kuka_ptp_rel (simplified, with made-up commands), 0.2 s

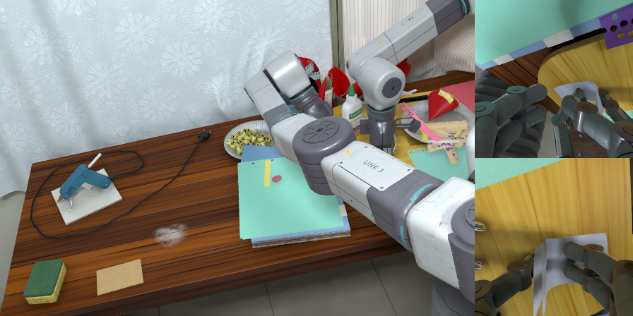R joints 103 59 -111 117 -99 72 121, 435 -213 47, 0 0 -100, -48 88 0, 18, tips 0 -18 145, 12 17 146, -12 16 146. L joints 88 -20 -87 21 -80 108 -38, 499 -152 99, -59 5 -81, 10 -99 -13, 13, tips 0 16 146, 12 -15 146, -12 -15 146. Torso joints 178. Camera 24 723 917, 53 -58 -62, -80 -58 -14

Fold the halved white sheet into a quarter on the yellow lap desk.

R: PTP_REL {A1 0.46, A2 -0.96, A3 -0.15, A4 1.10, A5 -2.14, A6 1.04, A7 2.65}
R: GRIP(12.8)
R: SET_thumb({thumb_x 0.0, thumb_y 3.5, thumb_z -1.3})
R: SET_index({index_x 0.0, index_y -2.8, index_z -0.6})
R: SET_middle({middle_x 0.0, middle_y -3.0, middle_z 0.0})
L: PTP_REL {A1 0.00, A2 0.04, A3 0.01, A4 0.06, A5 0.00, A6 -0.01, A7 0.02}
L: GRIP(14.0)
